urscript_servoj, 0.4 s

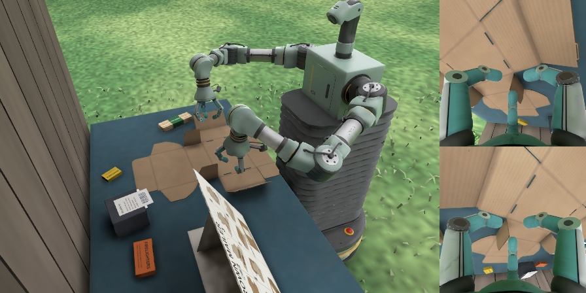R joints 88 35 -77 87 -118 109 107, 555 -148 97, 1 26 -96, 0 96 26, 40, tips 0 -27 133, 24 14 132, -24 14 133. L joints 77 35 -57 88 -138 127 95, 554 171 98, 1 -27 -96, -1 96 -27, 40, tips 0 28 133, 24 -14 132, -24 -14 132. Torso joints 252. Base. Camera 866 1004 853, -24 -76 -61, -95 32 -3
servoj([1.5298, 0.6190, -1.3353, 1.5253, -2.0680, 1.8997, 1.8707]) # right
rq_move(184) # right
set_thumb([0.000, -0.027, 0.133]) # right
set_index([0.024, 0.014, 0.132]) # right
set_middle([-0.024, 0.014, 0.133]) # right
servoj([1.3398, 0.6022, -0.9992, 1.5335, -2.4169, 2.2250, 1.6662]) # left
rq_move(183) # left
set_thumb([0.000, 0.028, 0.133]) # left
set_index([0.024, -0.014, 0.132]) # left
set_middle([-0.024, -0.014, 0.132]) # left
set_torso([0.252])
set_base([0.000, 0.000, 0.0000])

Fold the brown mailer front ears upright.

servoj([1.4137, 0.7966, -1.2880, 1.9945, -2.1394, 1.9086, 2.1386]) # right
rq_move(183) # right
set_thumb([0.000, -0.027, 0.132]) # right
set_middle([-0.025, 0.014, 0.132]) # right
servoj([1.1725, 0.7695, -0.9372, 1.9981, -2.4233, 2.2614, 1.8950]) # left
set_index([0.025, -0.014, 0.132]) # left
set_middle([-0.025, -0.014, 0.132]) # left
set_torso([0.248])
